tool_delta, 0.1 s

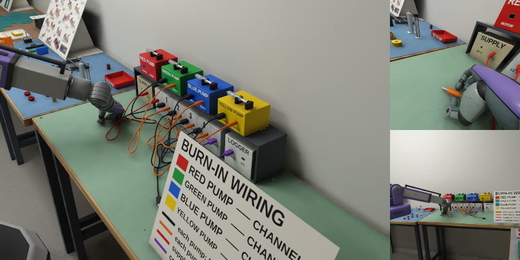R -351 732 1315, -36 91 20, 49 0 87, 6, tips 17 30 104, 18 66 105, 6 36 87, -8 31 78, -19 32 71. Base. Camera 1530, 0 51 86, 100 1 0

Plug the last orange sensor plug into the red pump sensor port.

R497500506500500500499t500499500i500500500m500500500r500500499l500500500 B500500500
